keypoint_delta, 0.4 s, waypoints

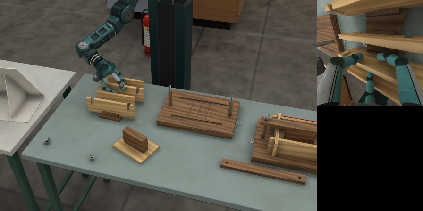R -211 1065 1415, 52 84 -16, -55 47 70, 40, tips 0 -29 153, 24 14 152, -25 14 152. Base. Camera 1133, -2 64 77, 100 3 0

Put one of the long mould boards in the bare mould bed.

R500502500497503505503497496t500506500i495497500m505497500
